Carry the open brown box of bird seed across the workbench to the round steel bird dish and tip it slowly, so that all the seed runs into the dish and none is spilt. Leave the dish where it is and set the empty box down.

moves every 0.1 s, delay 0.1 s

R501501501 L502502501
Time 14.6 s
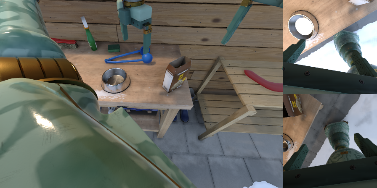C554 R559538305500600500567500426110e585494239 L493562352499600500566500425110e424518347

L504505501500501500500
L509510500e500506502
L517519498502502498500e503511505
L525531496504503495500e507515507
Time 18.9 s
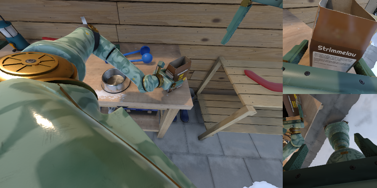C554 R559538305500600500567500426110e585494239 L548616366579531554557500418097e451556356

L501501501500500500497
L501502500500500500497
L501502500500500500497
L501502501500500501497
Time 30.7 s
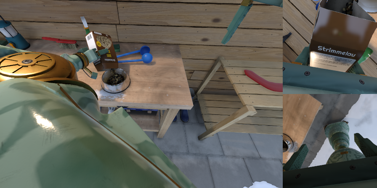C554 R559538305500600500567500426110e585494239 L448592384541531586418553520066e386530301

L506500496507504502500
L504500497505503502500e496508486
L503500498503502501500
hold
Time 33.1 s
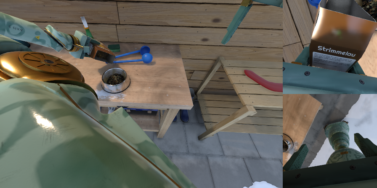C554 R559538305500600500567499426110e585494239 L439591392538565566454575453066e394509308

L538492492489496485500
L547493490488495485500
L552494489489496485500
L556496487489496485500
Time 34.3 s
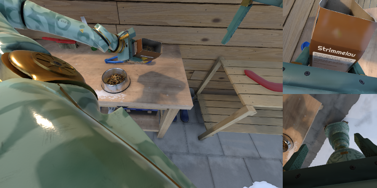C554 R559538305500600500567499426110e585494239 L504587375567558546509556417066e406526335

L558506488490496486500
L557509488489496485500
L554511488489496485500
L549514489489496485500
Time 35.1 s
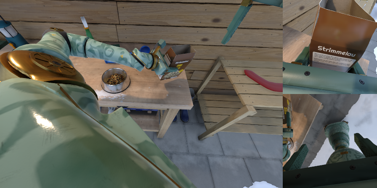C554 R559538305500600500567499426110e584494239 L543598366583539540537516408066e429560349

L514529498491497487500
L507528499493497491500
L503525500495498494500
L501521501
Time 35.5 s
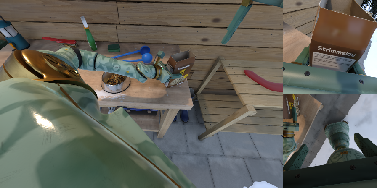C554 R559538305500600500567500426110e585494239 L548608365586531540542501409066e432572345

L500519501e498506495
L501516501
L501514501
L501510500
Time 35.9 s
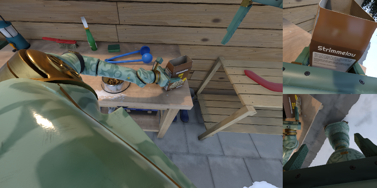C554 R559538305500600500567500426110e585494239 L548615365586531540542500409066e433576343

L501506501
L501504501
hold
hold
L501504501500500500540
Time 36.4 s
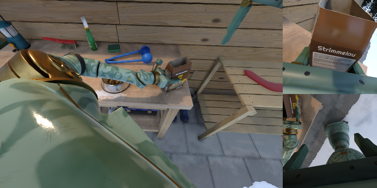C554 R559538305500600500567500426110e585494239 L548616365587531540542500409066e433576343

L501504501500500500540
L501502501500500500527
L501501500
hold
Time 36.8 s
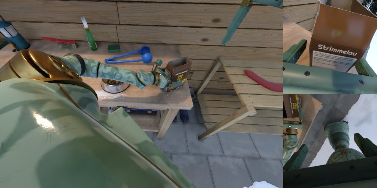C554 R559538305500600500567500426110e585494239 L547616365587530540542500409110e433577342

hold
hold
L496500499
L489499495500500501500
L478496490
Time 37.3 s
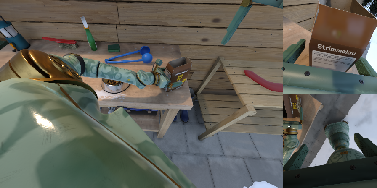C554 R559538305500600500567500426110e584494239 L546616365586531540542500409110e431575342

L468493487499500501500
L460488486499500502500
L456483488499500504500
L458478497498500505500
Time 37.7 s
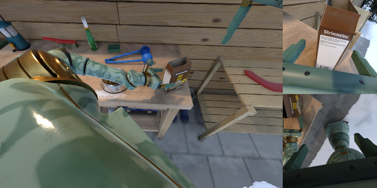C554 R559538305500600500567500426110e585494239 L531611359586534540542500409110e418562341

L463474509497500505500
L473474521497500505500
L483477528498500505500
L492484525499500504500
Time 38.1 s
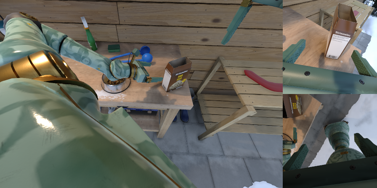C554 R559538305500600500567500426110e585494239 L517601363583541538542499409110e413535343

L498491517
L501497510
hold
hold
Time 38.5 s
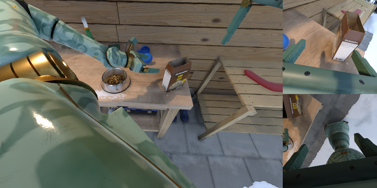C554 R559538305500600500567500426110e585494239 L514597370582543538542500409110e413531342

hold
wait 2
L504502501
L505502501
hold
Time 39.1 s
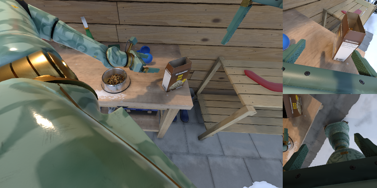C554 R559538305500600500567499426110e585494239 L515597370582543538542500409110e413531342

hold
hold
hold
hold
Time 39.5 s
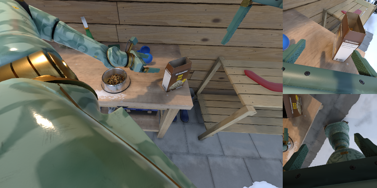C554 R559538305500600500567500426110e585494239 L515597370582543538542500409110e413532342

hold
hold
hold
hold
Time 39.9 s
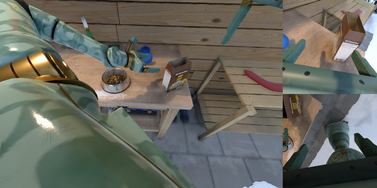C554 R559538305500600500567500426110e585494239 L515597370582543538542500409110e413532342

done
